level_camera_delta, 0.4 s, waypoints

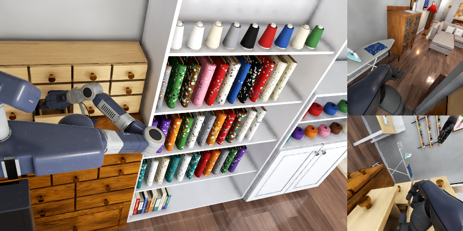R -307 1026 1019, -34 83 45, -90 -15 -42, 20, tips 17 23 106, 17 71 108, 6 44 74, -10 41 64, -21 39 59. L -795 797 776, 34 73 60, 91 -9 -41, 96, tips 15 12 123, 21 -106 124, 4 -106 125, -13 -107 122, -28 -104 102. Camera 2270, 15 68 72, 98 -21 0

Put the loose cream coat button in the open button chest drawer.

R565466452516500506499t499500500i500500500m500500500r500499501l500500501 L501499499500500500500
